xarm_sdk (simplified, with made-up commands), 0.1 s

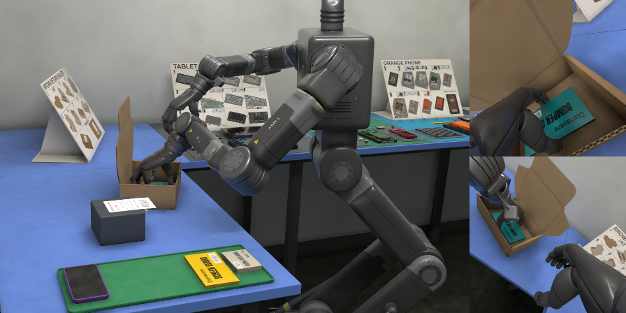R 425 -223 142, 0 0 -100, 91 42 0, 62, tips 15 8 124, 21 85 125, 4 85 125, -12 86 121, -27 88 109. L 490 2 18, 0 0 -100, -100 -1 0, 76, tips 15 0 124, 24 -92 125, 6 -92 125, -10 -43 56, -22 -42 51. Base. Camera 290 1723 623, -2 -96 -28, -100 1 4
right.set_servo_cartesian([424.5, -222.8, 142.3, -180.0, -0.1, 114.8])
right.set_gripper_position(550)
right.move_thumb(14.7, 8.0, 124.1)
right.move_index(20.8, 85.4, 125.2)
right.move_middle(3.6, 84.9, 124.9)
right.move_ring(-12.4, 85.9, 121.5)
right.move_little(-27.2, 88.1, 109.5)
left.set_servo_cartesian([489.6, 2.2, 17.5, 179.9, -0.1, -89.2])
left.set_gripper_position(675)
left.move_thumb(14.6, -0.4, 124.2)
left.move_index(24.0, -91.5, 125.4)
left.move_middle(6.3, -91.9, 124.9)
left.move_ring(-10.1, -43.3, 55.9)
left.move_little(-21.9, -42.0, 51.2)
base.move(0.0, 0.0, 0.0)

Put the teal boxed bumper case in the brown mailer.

right.set_servo_cartesian([424.7, -222.9, 142.2, -180.0, 0.0, 114.8])
right.set_gripper_position(548)
right.move_thumb(14.8, 8.1, 124.2)
right.move_index(20.7, 85.6, 125.2)
right.move_middle(3.6, 85.0, 125.0)
right.move_ring(-12.3, 85.4, 121.5)
left.set_servo_cartesian([489.8, 2.2, 17.5, 179.9, 0.0, -89.2])
left.set_gripper_position(696)
left.move_thumb(15.6, -0.2, 124.4)
left.move_index(24.0, -93.6, 125.4)
left.move_middle(6.3, -93.1, 124.9)
left.move_ring(-10.2, -43.6, 55.6)
left.move_little(-21.3, -41.6, 51.6)
base.move(0.1, 0.0, 0.0)
